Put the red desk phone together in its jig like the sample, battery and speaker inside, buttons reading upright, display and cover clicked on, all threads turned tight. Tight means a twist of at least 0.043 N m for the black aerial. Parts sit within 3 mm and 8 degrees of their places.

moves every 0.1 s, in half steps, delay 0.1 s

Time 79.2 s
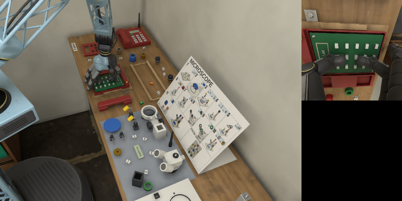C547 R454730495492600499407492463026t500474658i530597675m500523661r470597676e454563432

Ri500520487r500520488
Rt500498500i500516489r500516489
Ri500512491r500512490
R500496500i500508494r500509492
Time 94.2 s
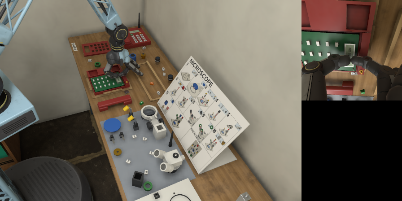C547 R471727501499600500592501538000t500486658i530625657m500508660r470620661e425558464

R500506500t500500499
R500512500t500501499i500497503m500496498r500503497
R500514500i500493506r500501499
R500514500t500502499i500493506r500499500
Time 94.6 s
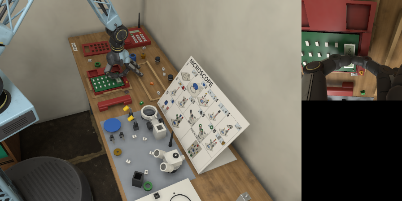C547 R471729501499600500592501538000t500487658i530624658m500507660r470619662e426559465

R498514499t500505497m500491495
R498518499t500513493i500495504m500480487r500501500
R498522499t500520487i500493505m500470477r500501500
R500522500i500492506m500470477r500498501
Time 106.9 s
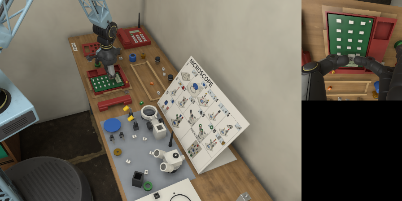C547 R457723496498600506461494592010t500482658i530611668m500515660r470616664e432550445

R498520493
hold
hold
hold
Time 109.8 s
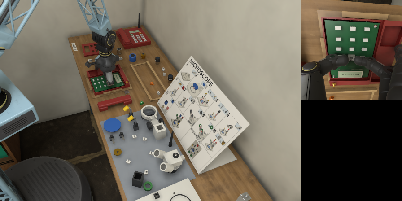C547 R456729495497600506462494592014t500480658i530610668m500517660r470612668e435554449

Ri500513490m500503500r500511491
Rr500506495
R500498500t500499500r500505496
R501480496r500504496
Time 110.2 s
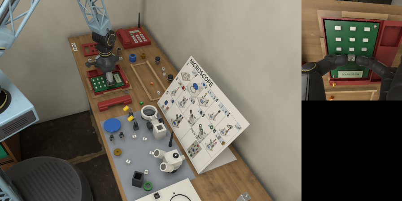C547 R456729495497600506462494592018t500478658i530622659m500520660r470619662e435554449

R505454491500498500500r500505496
R519440466499490502500i500502499r500504496e484460449
R536442436498480506500r500505496e492462435
R548450414496474507500i500501499r500505496e507470421
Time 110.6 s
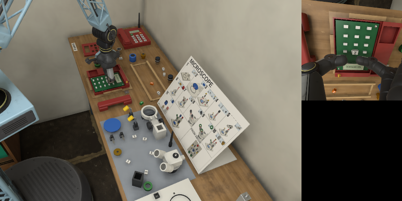C547 R460719488496600505456494589019t500478658i530624657m500520660r470620661e432547439

R553456405496472507500
R554458403496472507500i500502498
R553458405494472507500
R551460405494472507500i500504496
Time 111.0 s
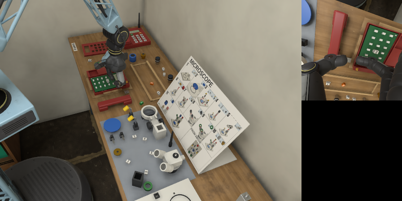C547 R471709468490600501438493579019t500478658i530622659m500520660r470625657e434543421

R553462405494472507500
R556472402492472506500
R555486400492470506500
R554498401492470506500i500504496
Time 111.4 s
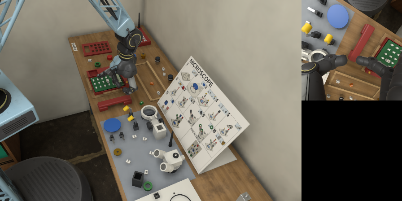C547 R482703447487599494423493564019t500478658i530622659m500520660r470625657e436541409

R557500400493470504500
R557498400491470503500i500503497
R555498400491470503500
R556502398491470503500
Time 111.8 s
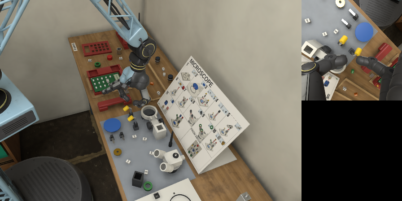C547 R494703426485598486411493545019t500478658i530621660m500520660r470625657e441544400

R556508398491470502500i500503497
R557512400491470502500
R554518401491470502500
R553532405492472500500i500503497
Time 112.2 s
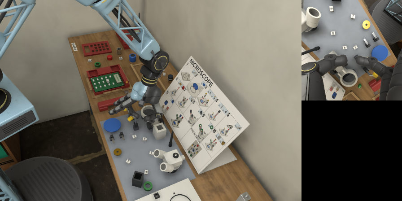C547 R505705404487597478403493525019t500478658i530621661m500520660r470625657e446548392

R549548414492474500500
R538566434492480500500
R525582459494488498500i500503497
R512576481497494497500
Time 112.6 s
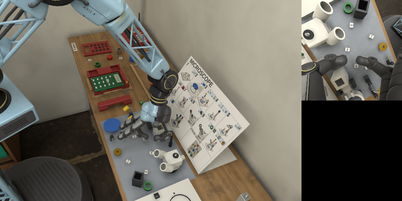C547 R513718389490595472401493511019t500478658i530619662m500520660r470625657e456557389

R504560495i500503497
R499536502i500503497
R499516504i500503497
Ri500503497
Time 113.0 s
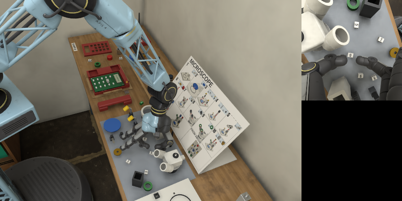C547 R514727388491595471401494510019t500478658i530617664m500520660r470625657e460562390

hold
Ri500505496
R500504500500498500500i500506495
R500508500
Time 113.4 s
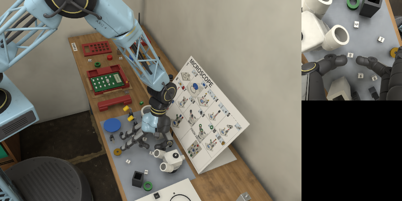C547 R514727389491595471401494510019t500478658i530618663m500520660r470625657e460562390

R500512500500498500500i500505496
R500512500500498500500i500505496
R499510502500498500500i500505496
R499510502500498500500i500503497
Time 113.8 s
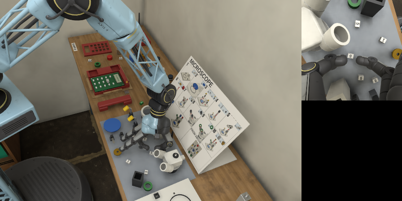C547 R514729389492595471401494508019t500478658i530622659m500520660r470625657e462564391

R499510502500498500500
R500512500500498500500
R500512500500498500500
R500512500
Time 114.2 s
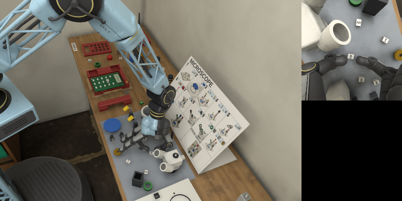C547 R514732389492595471400494507019t500478658i530624657m500520660r470625657e463565391

R500512500
R500512500
R500512500
R500510500
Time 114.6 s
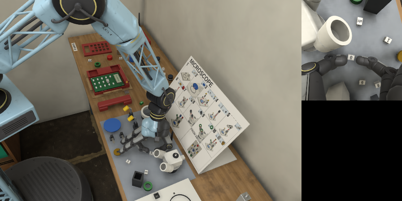C547 R514735389492595471400494506019t500478658i530624657m500520660r470625657e465567392

R498508499
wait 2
R500500500
hold
R500502500t500503500m500496500
R499504502t500505500m500495500
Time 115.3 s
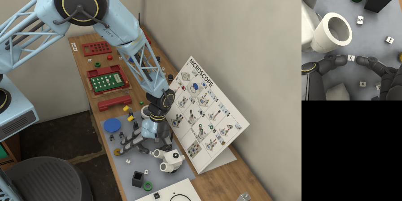C547 R514736389492595471400494506019t500478658i530624657m500520660r470625657e465568392

R499506502m500495500
Rt500504500m500495500
Rt500499500m500498499r500499500
Ri500496503r500497503
